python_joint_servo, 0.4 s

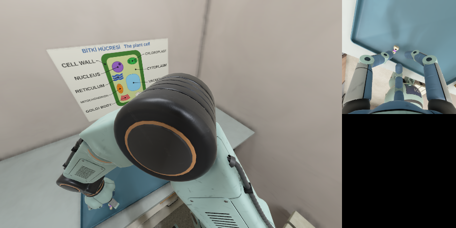R joints -42 19 112 -12 41 141, 314 298 57, 1 0 -100, -1 -100 0, 30, tips 0 -23 147, 20 12 147, -20 11 146. Torso joints 165. Base. Camera 52 165 646, 65 -41 -64, -53 -85 0
arm.servo_j([-0.736, 0.334, 1.953, -0.208, 0.717, 2.461])
arm.gripper.move(0.030)
arm.move_thumb(0.000, -0.023, 0.147)
arm.move_index(0.020, 0.012, 0.147)
arm.move_middle(-0.020, 0.011, 0.146)
torso.move(0.165)
base.move(0.000, 0.000, 0.000)

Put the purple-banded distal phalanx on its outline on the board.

arm.servo_j([-0.753, 0.367, 1.953, -0.211, 0.685, 2.484])
arm.move_index(0.019, 0.011, 0.147)
arm.move_middle(-0.021, 0.011, 0.147)
